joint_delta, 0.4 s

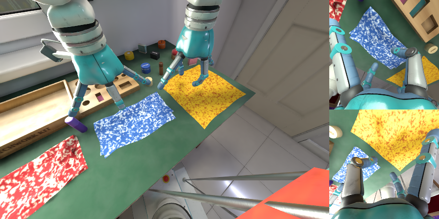R joints 63 51 -79 117 -109 78 67, 362 -190 893, -1 0 -100, -98 -21 1, 44, tips 0 -29 123, 95 0 110, 0 29 123, -96 0 108. L joints 70 21 -80 98 -110 83 103, 359 17 891, 0 -1 -100, 98 21 0, 44, tips 0 29 123, 96 0 109, 0 -29 123, -91 0 113. Torso joints 520. Base. Head -22 55. Camera 142 -27 1103, 53 -21 -82, -37 -93 0

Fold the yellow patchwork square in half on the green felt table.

R500499500498501500498499t500500500i502500499m500501500r500500500 L500498500497500500499499t500500500i500500500m500500500r495500496 B501509394 E500499
